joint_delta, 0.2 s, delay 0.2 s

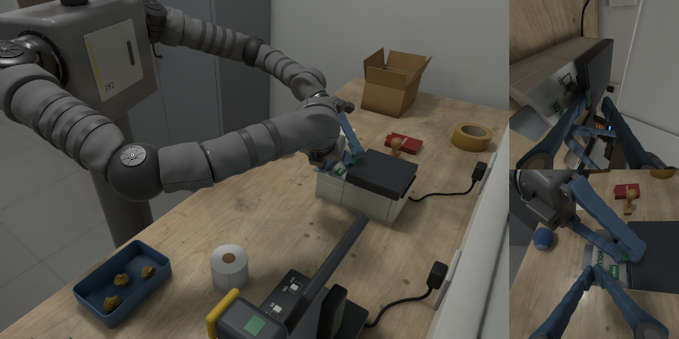R joints 72 19 -70 68 -106 80 -67, 645 41 102, 3 63 -77, 100 -7 -2, 0. L joints 61 40 -70 93 -125 31 -91, 707 64 124, 63 -65 -42, 30 -30 91, 32. Camera 733 -728 617, -28 77 -58, 94 34 -1

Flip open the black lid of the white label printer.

R493509503514496490512540 L554490505489531539481499
